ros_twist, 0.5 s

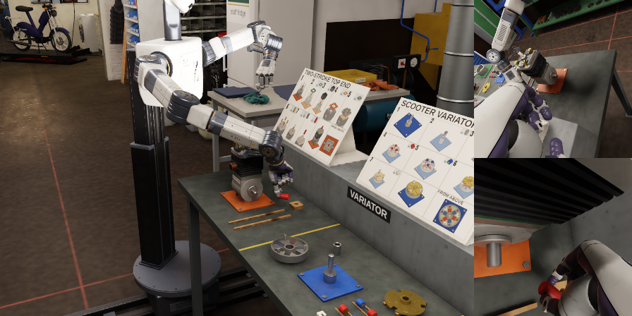R 643 -275 61, 20 -14 -97, -15 97 -17, 6, tips 15 32 124, 15 61 125, 7 45 62, -10 43 56, -22 42 51. L 396 153 322, -1 0 -100, -7 100 0, 15, tips 17 -26 106, 17 -68 107, 7 -43 74, -10 -40 66, -22 -40 59. Base. Camera 1151 -1701 787, -40 84 -36, 90 43 -1

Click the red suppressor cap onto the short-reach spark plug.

right_twist: {linear: {x: -0.018, y: -0.007, z: 0.052}, angular: {x: -0.01, y: 0.23, z: -0.16}}
right_gripper: {position: 0.000}
right_thumb: {thumb_x: 0.000, thumb_y: 0.000, thumb_z: 0.000}
right_index: {index_x: 0.000, index_y: 0.000, index_z: 0.000}
right_middle: {middle_x: 0.000, middle_y: 0.000, middle_z: 0.000}
right_ring: {ring_x: 0.000, ring_y: 0.000, ring_z: 0.000}
right_little: {little_x: 0.000, little_y: 0.000, little_z: 0.000}
left_twist: {linear: {x: 0.000, y: 0.000, z: 0.000}, angular: {x: 0.00, y: 0.00, z: 0.00}}
left_gripper: {position: 0.015}
left_thumb: {thumb_x: 0.000, thumb_y: 0.000, thumb_z: 0.000}
left_index: {index_x: 0.000, index_y: 0.000, index_z: 0.000}
left_middle: {middle_x: 0.000, middle_y: 0.000, middle_z: 0.000}
left_ring: {ring_x: 0.000, ring_y: 0.000, ring_z: 0.000}
left_little: {little_x: 0.000, little_y: 0.000, little_z: 0.000}
cmd_vel: {linear: {x: 0.000, y: 0.000}, angular: {z: 0.000}}
